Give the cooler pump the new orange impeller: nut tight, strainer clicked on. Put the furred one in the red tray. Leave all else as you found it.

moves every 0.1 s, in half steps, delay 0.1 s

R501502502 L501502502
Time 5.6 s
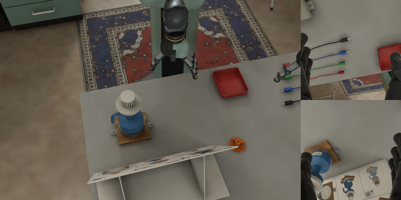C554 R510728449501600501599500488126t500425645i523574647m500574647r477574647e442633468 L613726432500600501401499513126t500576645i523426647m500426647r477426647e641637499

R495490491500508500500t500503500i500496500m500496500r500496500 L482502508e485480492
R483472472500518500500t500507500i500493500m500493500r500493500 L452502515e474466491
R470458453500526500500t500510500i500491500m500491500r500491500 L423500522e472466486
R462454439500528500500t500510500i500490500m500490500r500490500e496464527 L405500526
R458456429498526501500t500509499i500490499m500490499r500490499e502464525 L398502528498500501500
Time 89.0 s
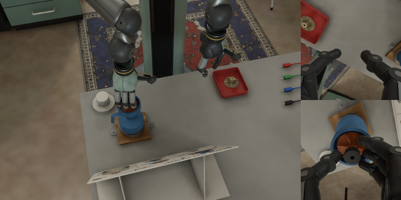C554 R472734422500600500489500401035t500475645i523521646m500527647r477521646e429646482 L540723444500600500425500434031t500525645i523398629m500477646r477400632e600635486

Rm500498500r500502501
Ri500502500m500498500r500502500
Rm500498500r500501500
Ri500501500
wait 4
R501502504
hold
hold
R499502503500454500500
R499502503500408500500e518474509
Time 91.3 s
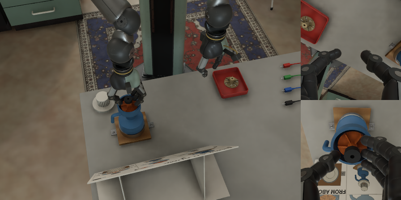C554 R471734421500600500591500541033t500473645i523524647m500524647r477524646e433639485 L540723444500600500425500434031t500525645i523398629m500477646r477400632e600635486

R503502501499390503500e508506498
R503502501499390503500e510504497
R503502503501388502500e510502499
R505500503500388500500e510500499
R505500503500388500500e508502498
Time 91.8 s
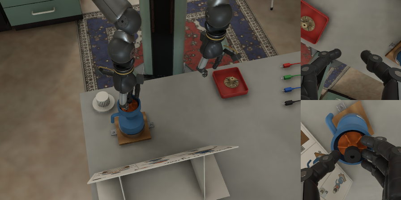C554 R471734421500600500511500599033t500473645i523524647m500524647r477524646e434639485 L540723444500600500425500434031t500525645i523398629m500477646r477400632e600635486

R503500503501390502500e510502497
R502502506501392502500e510500499
R504502505501388502500e509498501
R504500505500388500500e506500500
R501500504500390500500e504500501
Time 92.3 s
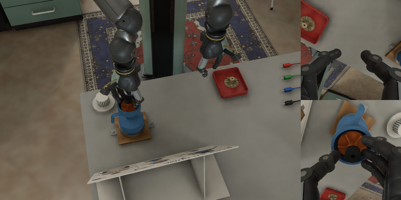C554 R472734421500600500419500559033t500473645i523524647m500524647r477524646e434638485 L540723444500600500425500434031t500525645i523398629m500477646r477400632e600635486

R499500504500390500500e504502499
R501500504501390502500t500502500i500498500m500498500r500499500e506502498
R502502506499388503500t500505500i500495500m500494500r500495500e506500500
R502502506500396500500t500505500
R501500504500436500500t500505500i500495500m500499499r500495500
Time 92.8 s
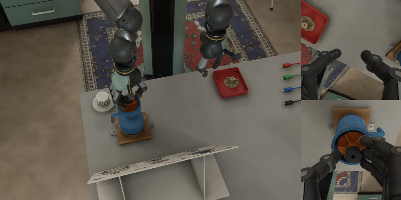C554 R472734422500600500408500460029t500476645i523522647m500523647r477522646e434638485 L540723444500600500425500434031t500525645i523398629m500477646r477400632e600635486

R501500504500478500500t500505500i500495500r500495500
Rt500505500i500495500r500495500
Rt500507498i500497499m500493499r500498499
Rt500516493i500493497m500487497r500494497
Rt500518491i500493496m500486496r500493496
